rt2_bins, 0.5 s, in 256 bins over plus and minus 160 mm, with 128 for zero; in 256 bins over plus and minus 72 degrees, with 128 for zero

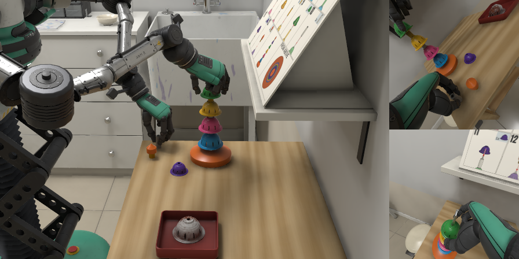R 587 5 213, 0 43 -90, 100 -1 0, 35, tips 15 12 124, 15 81 126, 6 44 67, -10 42 58, -22 41 52. L 429 64 31, 1 1 -100, -94 35 -1, 7, tips 15 -35 124, 24 -57 126, 6 -58 125, -10 -40 63, -21 -39 57. Base. Camera 590 -1102 653, -4 89 -45, 100 4 -1

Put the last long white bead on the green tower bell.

0 128 101 134 128 128 128 159 128 128 128 128 128 128 128 128 132 128 127 130 128 127 132 128 128 134 128 128 128 255 128 128 128 128 128 128 128 128 128 128 128 124 128 127 125 128 128 128
